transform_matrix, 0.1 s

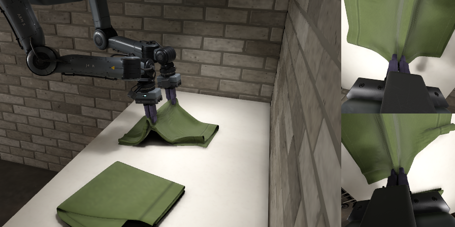R 472 -37 107, 17 0 -98, 98 -2 17, 8. L 476 160 108, 17 -1 -99, -98 2 -17, 8. Base. Camera 951 -1037 658, -34 84 -43, 92 38 3
right matrix: 0.014 0.985 0.173 0.472 1.000 -0.015 0.002 -0.037 0.005 0.173 -0.985 0.107; gripper: 0.008
left matrix: -0.017 -0.985 0.172 0.476 -1.000 0.016 -0.006 0.160 0.003 -0.172 -0.985 0.108; gripper: 0.008
base: 0.000 0.000 0.000

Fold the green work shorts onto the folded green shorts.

right matrix: 0.015 0.984 0.178 0.473 1.000 -0.014 -0.002 -0.037 0.000 0.178 -0.984 0.110; gripper: 0.005
left matrix: -0.016 -0.984 0.177 0.477 -1.000 0.016 -0.005 0.161 0.002 -0.177 -0.984 0.110; gripper: 0.005
